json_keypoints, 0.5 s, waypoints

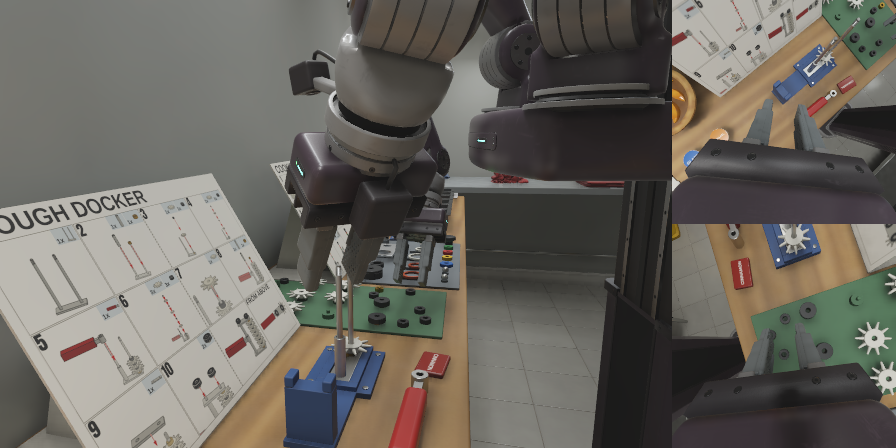R 244 -44 81, 14 51 -85, 97 -25 1, 32. L 312 347 213, 30 -45 -84, -83 -56 0, 32. Base. Camera 246 719 326, 16 -97 -19, -99 -16 -2
{"right": {"points": [226.9, -105.7, 183.0, 218.4, -37.6, 81.2, 269.0, -50.8, 81.6]}, "left": {"points": [275.3, 400.5, 314.5, 290.2, 332.5, 213.3, 333.5, 361.6, 213.6]}, "base": [0.0, 0.0, 0.000]}

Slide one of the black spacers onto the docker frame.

{"right": {"points": [212.6, -127.0, 164.6, 203.6, -59.1, 62.7, 254.2, -72.1, 63.0]}, "left": {"points": [274.9, 400.2, 314.7, 289.8, 332.4, 213.4, 333.1, 361.5, 213.7]}, "base": [0.0, -0.1, 0.000]}
